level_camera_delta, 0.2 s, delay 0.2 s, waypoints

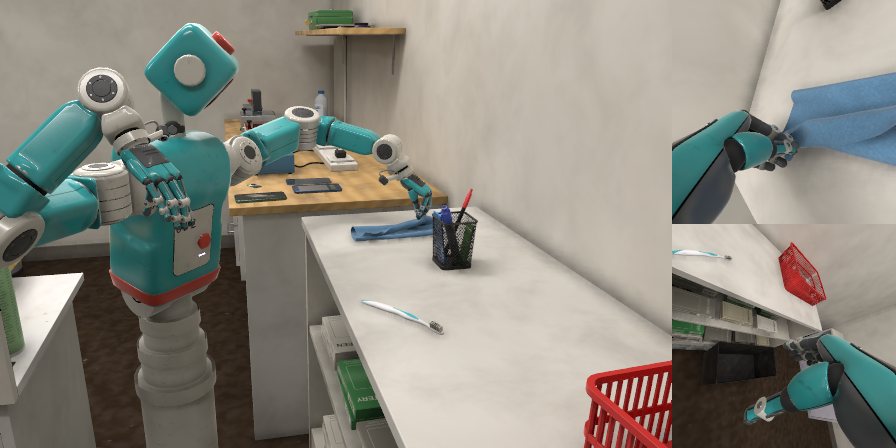R -214 215 681, 0 100 0, 83 0 -56, 63, tips 10 -8 81, 14 69 82, 3 70 83, -8 70 80, -19 69 68. L 185 382 1216, 0 100 5, -93 -2 37, 0, tips 8 -32 82, 13 -32 83, 1 -33 83, -9 -28 81, -17 -30 72. Camera 409, 0 32 95, 100 0 0

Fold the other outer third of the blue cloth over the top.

R500500499500500500500 L506490495514510501500t504484493i500510496m502506497r500499500l500499500
